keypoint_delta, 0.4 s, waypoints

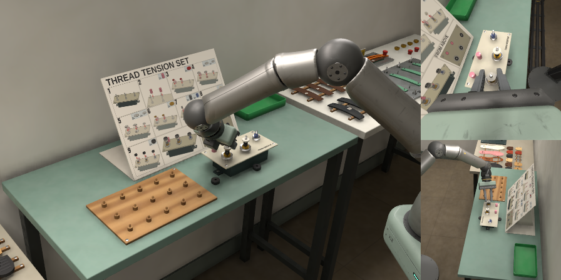R 81 731 1241, 38 70 60, 84 0 -54, 27. Base. Camera 1685, 2 50 86, 100 -4 0

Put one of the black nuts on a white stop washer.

R490474505501531463492531451 B500500500
